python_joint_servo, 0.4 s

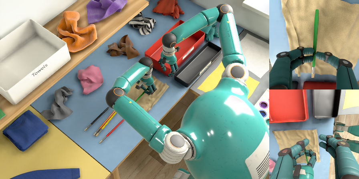R joints 130 77 -92 123 -74 80 71, 428 -180 138, -1 0 -100, -100 0 1, 27, tips 0 -22 146, 12 21 147, -12 21 147. L joints 125 30 -94 87 -81 72 84, 482 -61 36, 1 0 -100, 100 3 1, 3, tips 0 12 130, 12 -9 130, -12 -9 130. Torso joints 363. Base. Camera -223 768 1614, 39 -41 -82, -76 -65 -4
right.servo_j([2.261, 1.347, -1.599, 2.151, -1.296, 1.392, 1.247])
right.gripper.move(0.027)
right.move_thumb(0.000, -0.022, 0.146)
right.move_index(0.012, 0.021, 0.147)
right.move_middle(-0.012, 0.021, 0.147)
left.servo_j([2.180, 0.518, -1.644, 1.527, -1.412, 1.264, 1.473])
left.gripper.move(0.003)
left.move_thumb(0.000, 0.012, 0.130)
left.move_index(0.012, -0.009, 0.130)
left.move_middle(-0.012, -0.009, 0.130)
torso.move(0.363)
base.move(0.000, 0.000, 0.000)

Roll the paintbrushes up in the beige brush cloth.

right.servo_j([2.260, 1.347, -1.600, 2.150, -1.297, 1.391, 1.246])
right.move_thumb(0.000, -0.023, 0.146)
left.servo_j([2.175, 0.518, -1.647, 1.528, -1.417, 1.259, 1.474])
left.gripper.move(0.000)
left.move_thumb(0.000, 0.009, 0.128)
left.move_index(0.012, -0.007, 0.129)
left.move_middle(-0.012, -0.007, 0.129)
